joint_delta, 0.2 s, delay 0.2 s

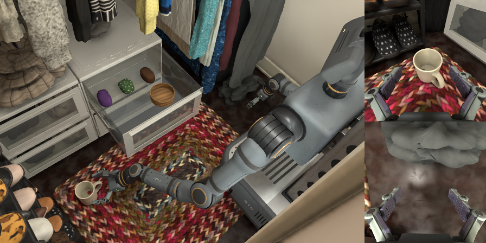R joints -17 11 100 13 -68 -1, 388 -260 55, 25 4 -97, 5 -100 -3, 106. L joints 0 34 57 -36 -37 95, 449 670 108, 41 76 -50, 88 -47 -1, 106. Torso joints 111. Camera -84 706 1378, 39 -37 -85, -61 -79 6

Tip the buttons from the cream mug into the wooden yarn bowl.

R500500500501501500500 L675469219319627615500
